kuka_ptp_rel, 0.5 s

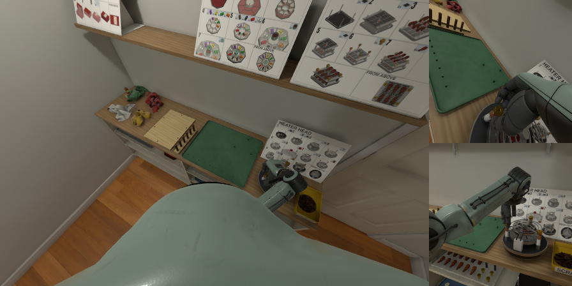R joints 62 4 108 30 -89 -52, 389 -343 1010, 0 -1 -100, 100 -9 0, 30, tips 19 31 148, 31 80 149, 8 81 150, -13 48 80. Torso joints 839. Base. Camera 101 -7 1807, 56 -5 -83, -10 -100 0

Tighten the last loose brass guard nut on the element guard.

PTP_REL {A1 0.56, A2 10.11, A3 -13.29, A4 7.46, A5 -17.01, A6 -29.01}
